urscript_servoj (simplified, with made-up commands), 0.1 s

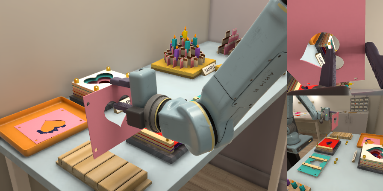R joints -7 14 6 135 34 -64 -83, 576 72 984, 99 -1 -11, 11 0 99, 41. Torso joints 367. Base. Camera 172 467 1264, 59 -69 -42, -76 -65 -2
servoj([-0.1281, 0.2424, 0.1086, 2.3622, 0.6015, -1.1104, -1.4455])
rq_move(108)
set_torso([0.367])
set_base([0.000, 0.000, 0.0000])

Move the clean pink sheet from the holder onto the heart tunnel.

servoj([-0.0794, 0.1793, 0.0834, 2.3003, 0.4725, -0.7584, -1.5552])
rq_move(143)
